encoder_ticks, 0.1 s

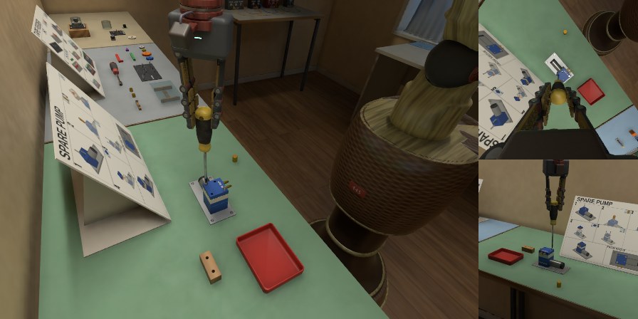R joints 14 17 23 76 1 63 118, 651 -152 267, 1 1 -100, -73 68 0, 31. Torso joints 257. Camera 835 240 533, -44 -62 -66, -85 53 6
2209,2243,2311,2917,2057,2760,3393,31,257

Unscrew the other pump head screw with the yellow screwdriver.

2209,2245,2314,2919,2056,2754,3399,0,257
